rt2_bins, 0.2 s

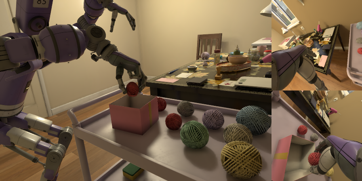R 603 -417 853, 8 -48 -87, 96 27 -6, 40, tips 15 17 124, 23 72 125, 6 72 125, -10 40 63. L 600 -7 1069, 0 0 -100, -100 0 0, 96, tips 15 12 123, 21 -106 124, 4 -106 125, -13 -107 122. Camera 573 -1052 1041, 6 95 -29, 99 -9 -9

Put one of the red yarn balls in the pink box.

0 125 137 128 125 129 133 157 128 128 128 128 128 128 128 128 128 128 128 129 128 128 128 128 128 128 0 128 128 128 128 128 128 128 128 128 128 128 128
